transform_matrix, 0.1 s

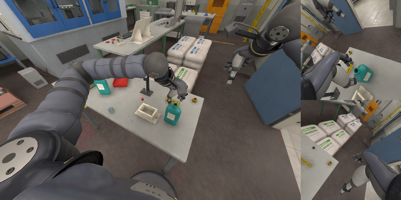R 587 -123 1155, 0 0 -100, 100 0 0, 96, tips 15 -12 123, 21 106 124, 4 106 125, -13 107 122, -28 104 102. L 454 50 1051, 0 0 -100, -80 60 0, 44, tips 15 -17 124, 24 -76 126, 6 -76 125, -10 -40 66, -22 -39 60. Camera 123 31 1396, 61 27 -74, 40 -92 0
right matrix: 0.000 1.000 0.000 0.587 1.000 0.000 0.000 -0.123 0.000 0.000 -1.000 1.155; gripper: 0.096; thumb: 0.015 -0.012 0.123; index: 0.021 0.106 0.124; middle: 0.004 0.106 0.125; ring: -0.013 0.107 0.122; little: -0.028 0.104 0.102
left matrix: -0.605 -0.796 0.004 0.454 -0.796 0.605 -0.003 0.050 0.000 -0.005 -1.000 1.051; gripper: 0.044; thumb: 0.015 -0.017 0.124; index: 0.024 -0.076 0.126; middle: 0.006 -0.076 0.125; ring: -0.010 -0.040 0.066; little: -0.022 -0.039 0.060

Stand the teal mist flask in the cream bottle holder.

right matrix: 0.001 1.000 0.000 0.586 1.000 -0.001 0.000 -0.123 0.000 0.000 -1.000 1.155
left matrix: -0.612 -0.791 0.003 0.454 -0.791 0.612 -0.001 0.046 -0.001 -0.003 -1.000 1.047; ring: -0.010 -0.040 0.067
